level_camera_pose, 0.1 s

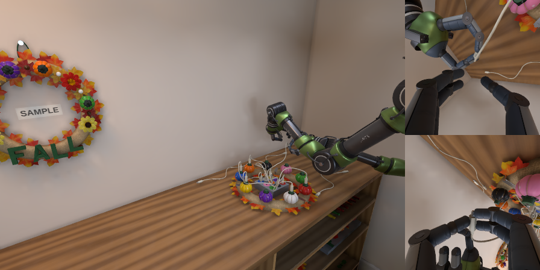R 493 473 1161, -82 40 40, -16 51 -85, 5, tips 0 -12 128, 12 10 130, -12 11 130. L 468 414 1174, 66 63 40, -74 62 25, 30, tips 0 24 145, 12 -23 146, -12 -23 147. Base. Camera 630, -1 31 95, 100 3 0
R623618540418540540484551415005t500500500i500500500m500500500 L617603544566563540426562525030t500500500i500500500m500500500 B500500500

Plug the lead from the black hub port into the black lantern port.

R623618540417540540484551415000t500507496i500494497m500491496 L617604544566563540426562525030
